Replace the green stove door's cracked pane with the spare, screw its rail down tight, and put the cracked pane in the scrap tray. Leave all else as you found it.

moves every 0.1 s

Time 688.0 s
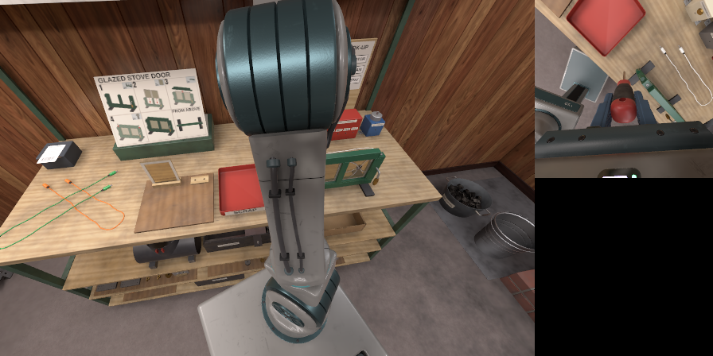C550 R517597387504600502556496582031e504519300 E472550

R556504513501556503500
R553505512500555503500
R544505511499555502500
R533505510499552502500
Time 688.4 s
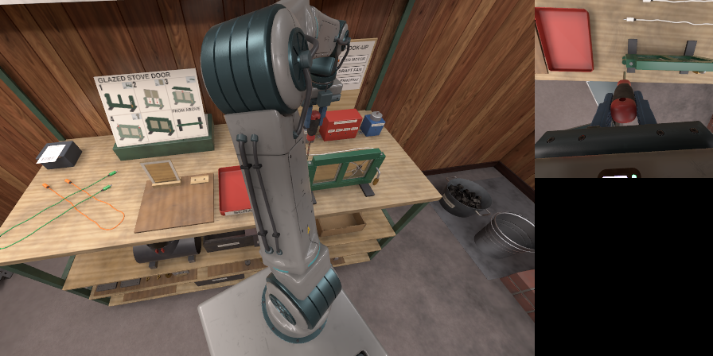C550 R537600392500600500598500519031e498524313 E472550

R518502506500534501500
R507500501500514500500
R500499499
hold
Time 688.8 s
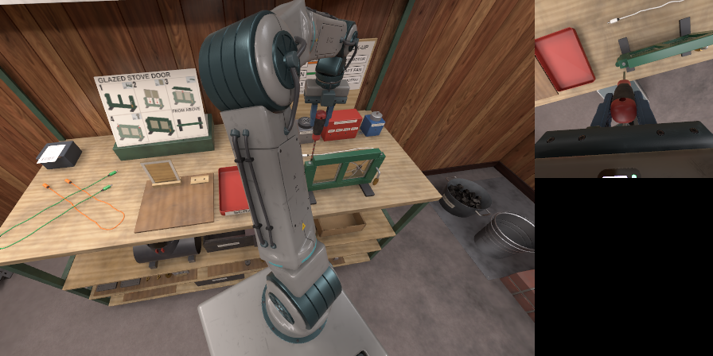C550 R540600393500600500600500498031e496526319 E472550

hold
hold
R500507507501499500500
R501514514
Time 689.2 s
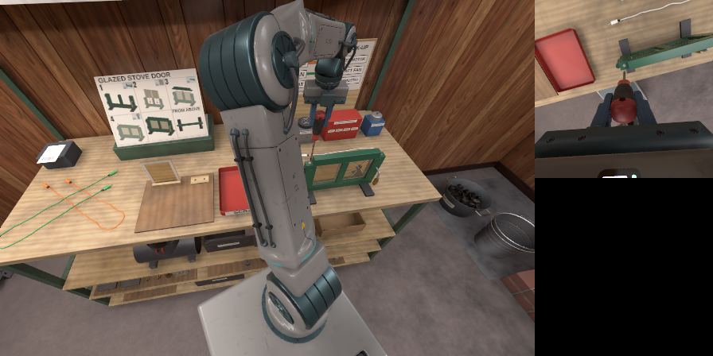C550 R539602395500600500600500499031e496527320 E472550

R501516513
R501512506
R500509500
R500509499500496500500
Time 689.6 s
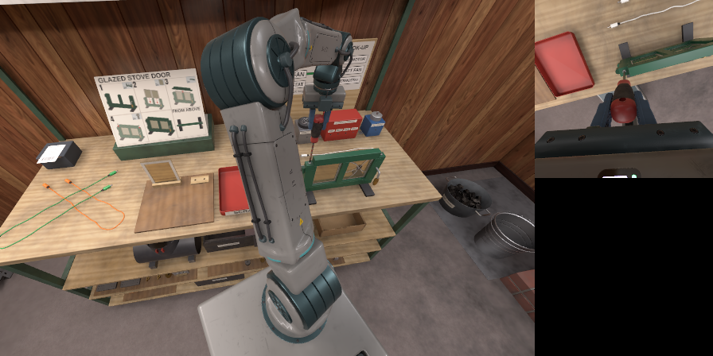C550 R540607397500600500600500499031e495529324 E472550

R500506500500476500500
R500504500500455500500
R501504500500443500500
R501504500500440501500
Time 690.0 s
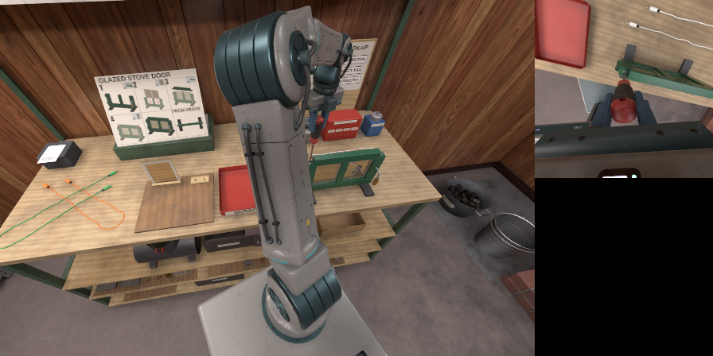C550 R540607398500600500583500556031e500527322 E472550

R501504501500439501500
R501504501500439500500
R501504501500440500500
R501504501500440500500
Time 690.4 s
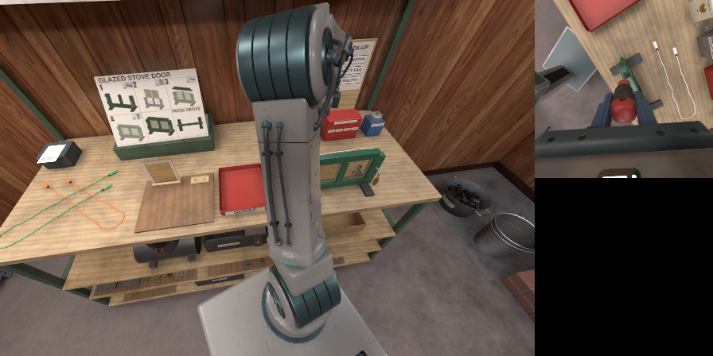C550 R540607397500600500513500599031e506525320 E472550

R501504501500440500500
R501504502500439500500
R501504502500439500500
R501504502500440500500
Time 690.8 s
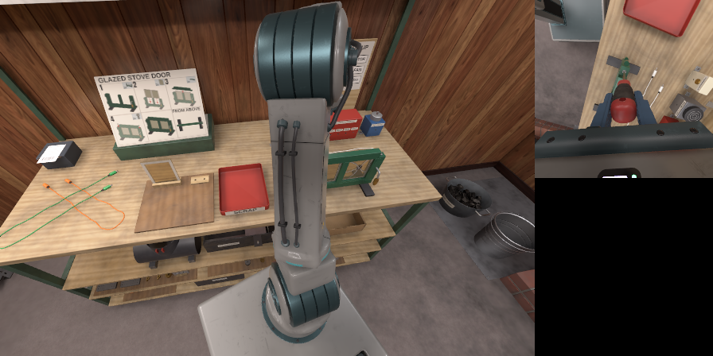C550 R540607398500600500435500576031e511524319 E472550

R501504502501440500500
R500504502501440501500
R500504502501439500500
R499504502501439500500
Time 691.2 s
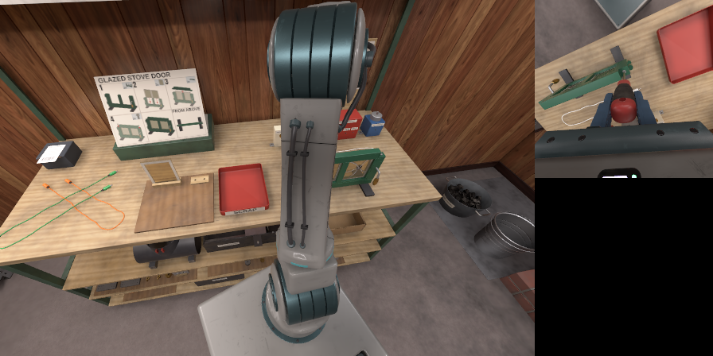C550 R540607398500600500400500503031e515523318 E472550

R499504502501440500500
R500504502501440501500
R500504502500439501500
R499504501501439501500
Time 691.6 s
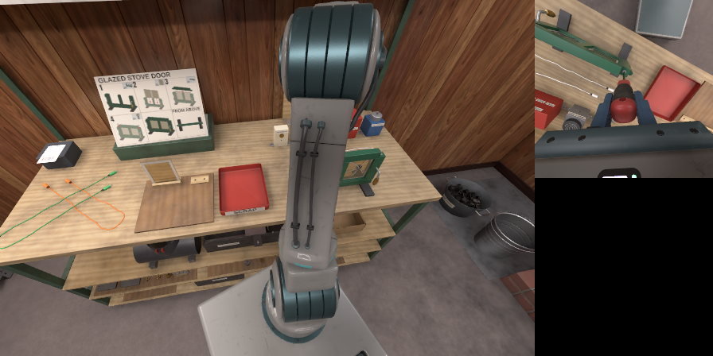C550 R540607398500600499431499427031e518523317 E472550

R498503501501440500500
R499503500501440500500
R499503501500439501500
R500503500500439501500
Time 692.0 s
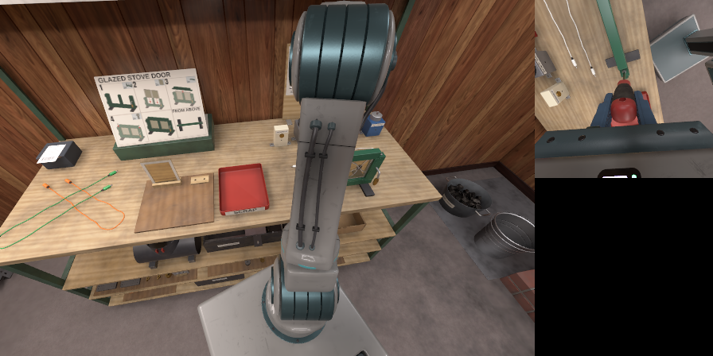C550 R540607398500600500508500400031e520523316 E472550

R499503500500440501500
R499503500501440501500e502499498
R500503500500440501500
R500503500500442500500
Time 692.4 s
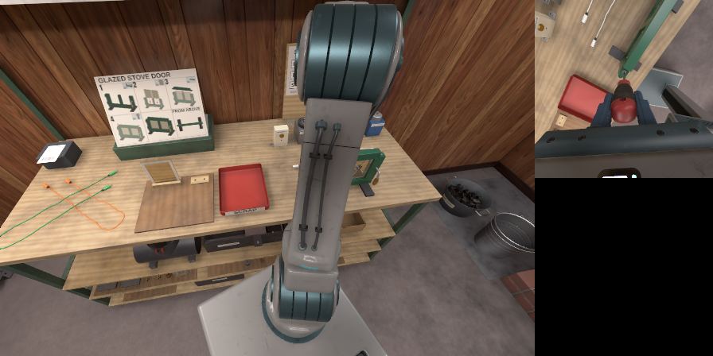C550 R540607398500600500579500438031e522523316 E472550

R500503500500457500500
R500504500501474500500e507500498
R500504500500485500500e515500497
R501505500500487501500e525501496
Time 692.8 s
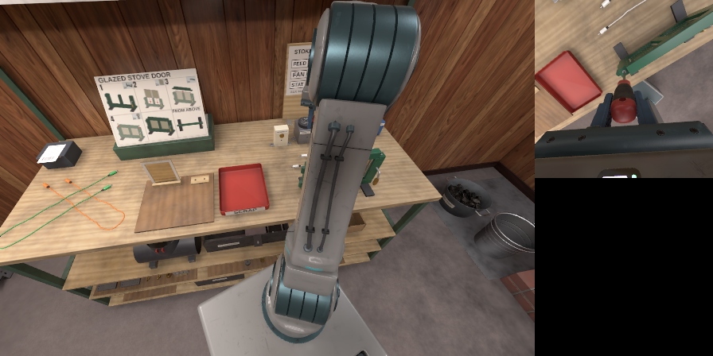C550 R540607398501600500596499470031e525522315 E472550

R501505500500487501500e531503496
R501505500500487501500e534504496
R500505501500487500500e535506497
R501505501500486500500e536507498
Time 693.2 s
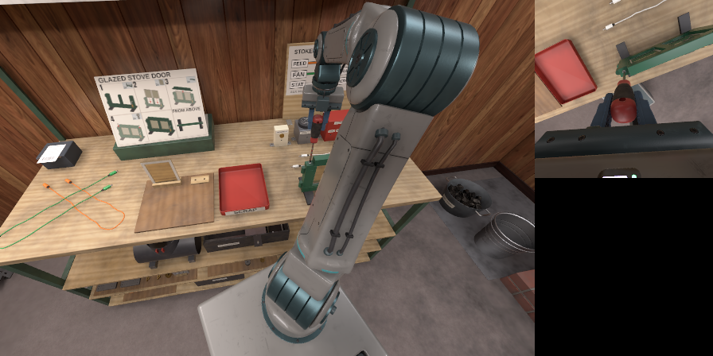C550 R539606398501600500599499488031e537524313 E472550

R501504500500487501500e535509498
R501504500501491501500e525507498
hold
R500504501
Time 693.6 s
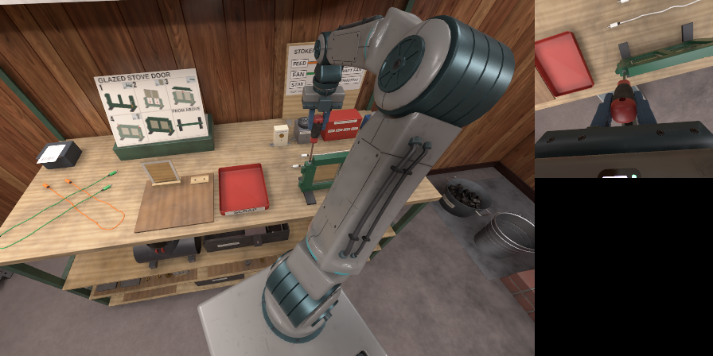C550 R540606397500600500600500499031e547526312 E472550

hold
hold
R500497500
R500492500501504500500
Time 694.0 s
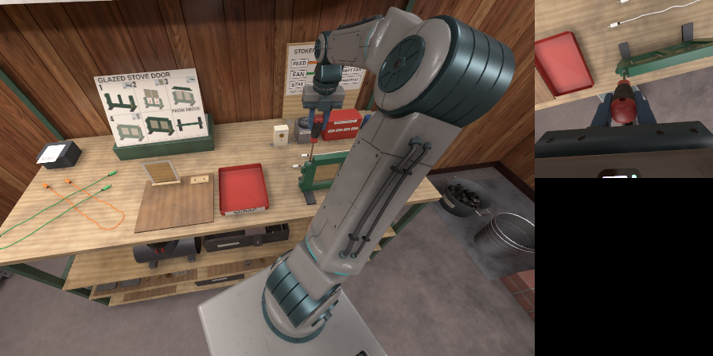C550 R540606397500600500600500498031e547526312 E472550

R500491500501523500500
R500496499500545500500
R499499501500557499500
R499500502500559499500e490498502
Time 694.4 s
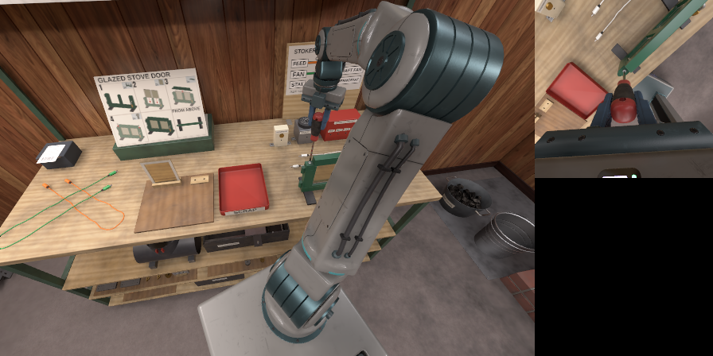C550 R539604397500600500581500441031e542524311 E472550

R500499501500559499500
R501499500500559500500
R501499501500559500500
R500500501501560500500
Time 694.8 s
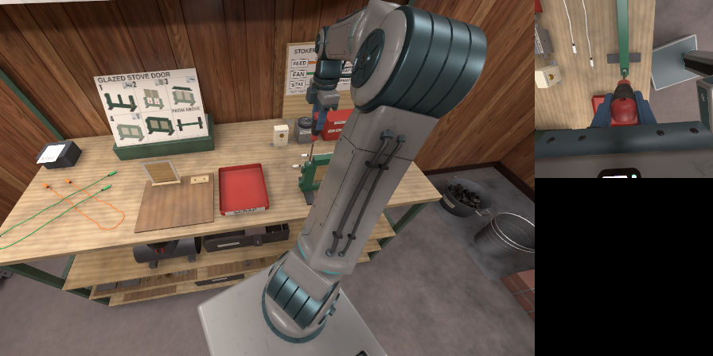C550 R540604398500600500511500401031e539524312 E472550

R501500501500560499500
R501500500500560499500
R501500500500559500500
R501500500501559500500
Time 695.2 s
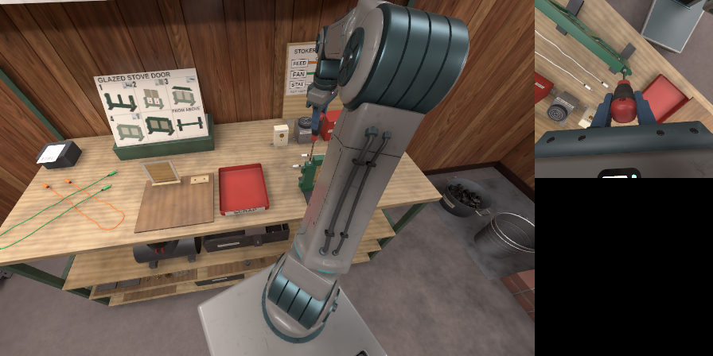C550 R540604398500600500434500425031e535523313 E472550

R501499500500560500500
R500500500500560500500e496499501
R501500500500560500500
R501500499500560499500
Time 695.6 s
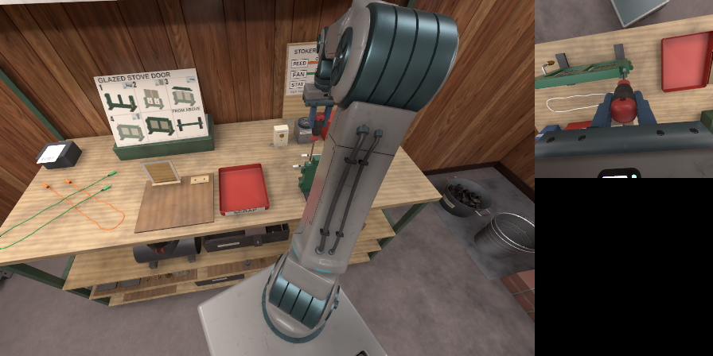C550 R540604398500600500400500500031e532523313 E472550

R500499499500560500500
R500499499501559500500
R501500499501559500500
R501500499500560499500
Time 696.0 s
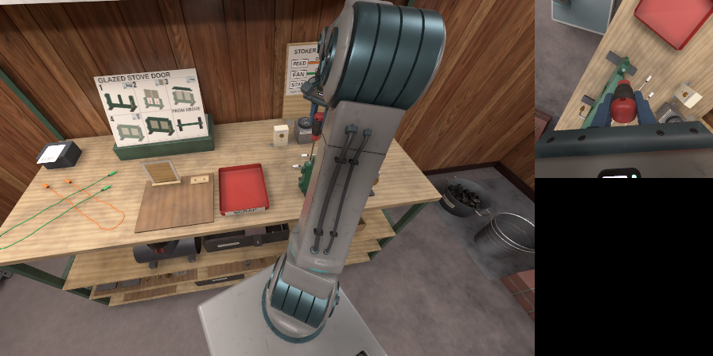C550 R540604398500600501433499574031e529522313 E472550

R499500499500560500500
R499500499500560500500e497500500
R499499499500559500500
R500500499500559500500
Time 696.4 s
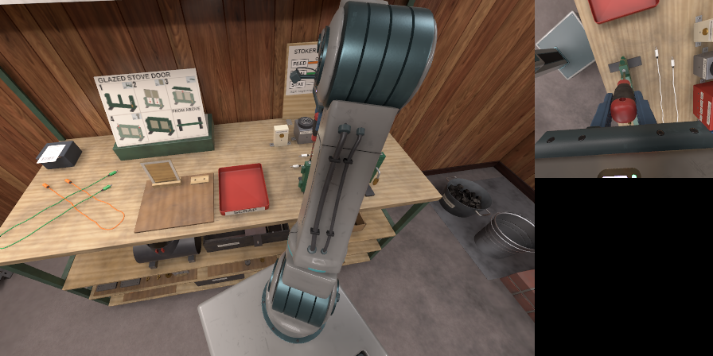C550 R540604397500600500510500600031e527522313 E472550

R499500500500560499500
R499500500500560499500
R499499500501560500500
R499500500501560500500
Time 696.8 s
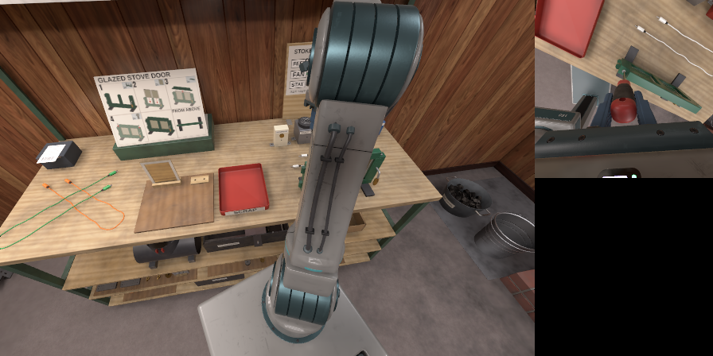C550 R540604397500600501581500559031e525522313 E472550

R499499500500560499500
R499501500500556499500
R500507501500536500500
R500512500e503501503
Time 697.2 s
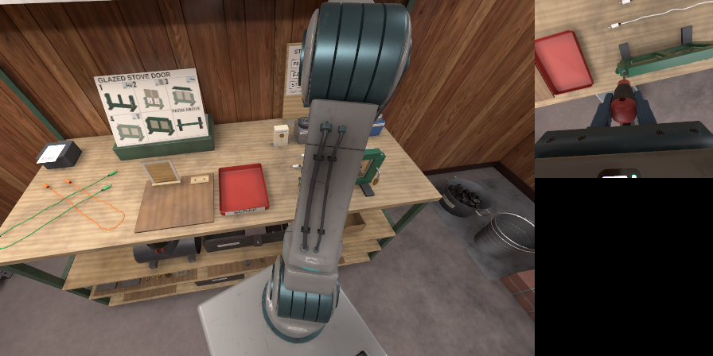C550 R540606397500600500600500500031e523522314 E472550

R500510500500502500500
R500505500
hold
hold
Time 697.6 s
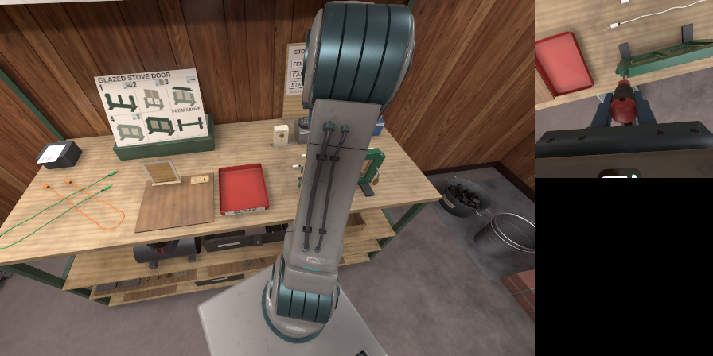C550 R540607398500600501600500499031e524522315 E472550

R501505500500477500500
R501505500500454500500
R501505500499441500500
R501505501499439500500
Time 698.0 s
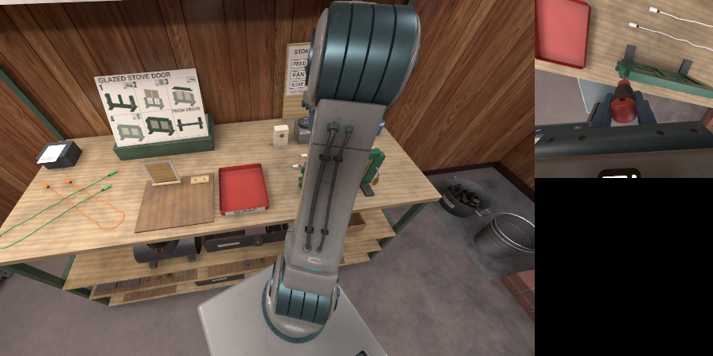C550 R540606397500600500583500556031e525522315 E472550

R501505501500439500500
R502505500500439500500
R502505500500439500500
R502505501500439500500e509501500
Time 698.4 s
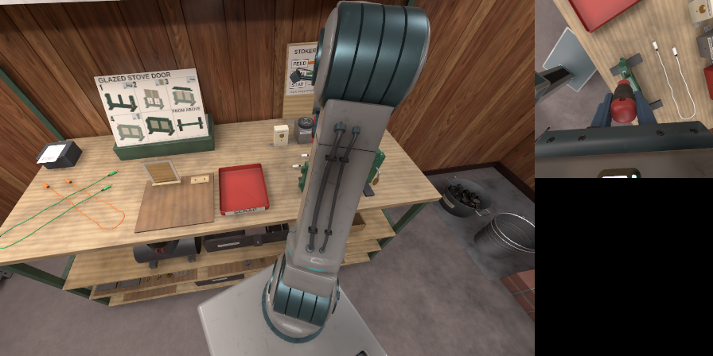C550 R540606397499600500513500599031e527522314 E472550

R501505501500439500500e510501500
R501505502500439500500
R501505502500439500500
R501505502500439500500
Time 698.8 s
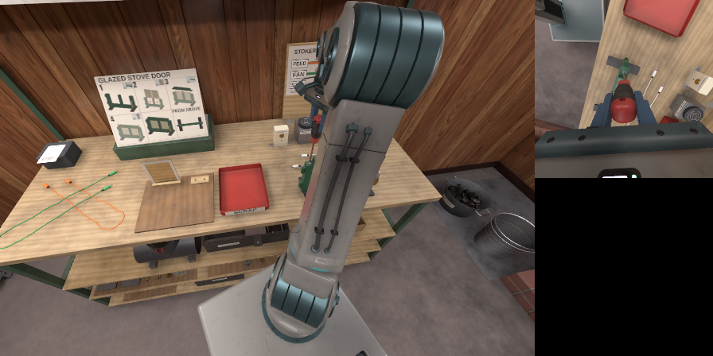C550 R540606398499600499435500576031e530523314 E472550

R501505502501439500500
R500505502501439500500
R500505502501439500500
R500505502501439500500
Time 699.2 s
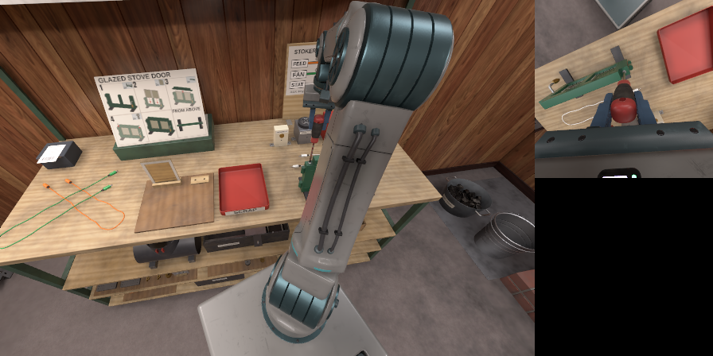C550 R540606398500600500400500503031e532523314 E472550

R500505502501439500500e510502499
R500505502501439500500
R500505502500439501500
R499505501500440501500
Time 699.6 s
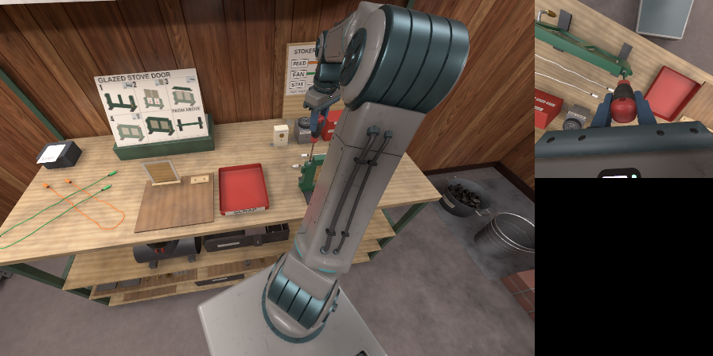C550 R540606398500600499431499428031e535523314 E472550

R499505501501439500500
R499505500501439501500
R499505501500439501500e513502499
R499505501500439501500e514503499
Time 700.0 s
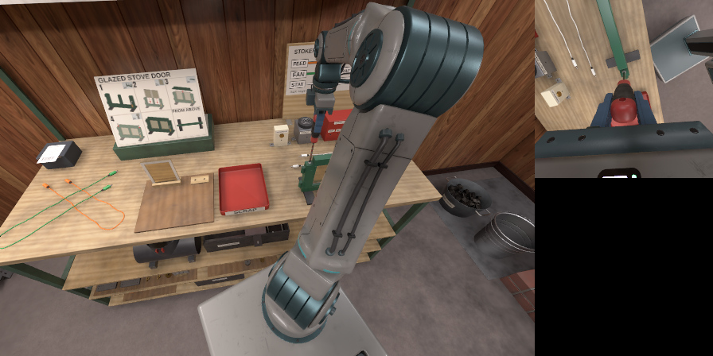C550 R540606398500600500507500400031e538524313 E472550

R499505500500439501500e514503499
R500505500500439501500
R500505500500439501500
R500505500500439501500
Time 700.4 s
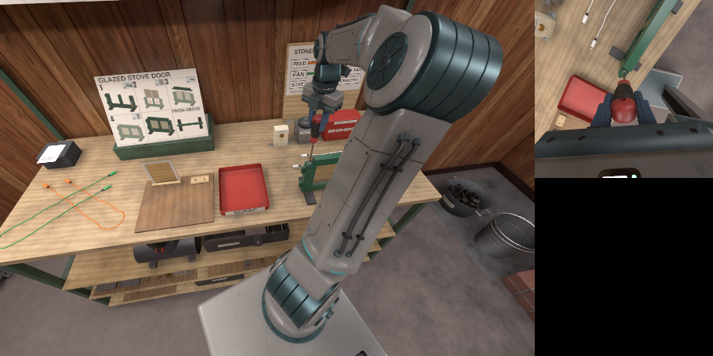C550 R540606398500600500579500439031e543525313 E472550

R500505500500439501500
R500504500500443500500e522507499
R500499500500463500500e521507499
R501494500500488501500
